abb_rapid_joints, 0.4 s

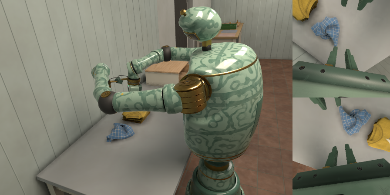R joints 95 15 -89 99 112 -100 79, 459 14 1014, 15 11 -98, 60 -80 0, 23. L joints 87 16 -74 70 124 -123 -50, 552 81 1013, -6 -5 -100, -57 82 -1, 23. Torso joints 343. Base. Camera -142 901 1558, 45 -78 -43, -89 -45 -9
T_ROB_R: MoveAbsJ [95.2,15.1,-89.2,99.5,111.6,-100.1,79.1], vmax, fine, tool0;
T_ROB_R: g_MoveTo 23.0;
T_ROB_L: MoveAbsJ [87.4,15.7,-74.2,70.0,124.4,-122.9,-49.5], vmax, fine, tool0;
T_ROB_L: g_MoveTo 23.1;
Set_torso [343.1];
Set_base [0.0,0.0,0.0];

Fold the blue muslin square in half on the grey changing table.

T_ROB_R: MoveAbsJ [95.2,15.3,-89.1,99.7,111.5,-100.1,79.1], vmax, fine, tool0;
T_ROB_L: MoveAbsJ [87.5,15.5,-74.3,69.9,124.5,-123.0,-49.4], vmax, fine, tool0;
Set_base [-4.4,18.2,1.0];
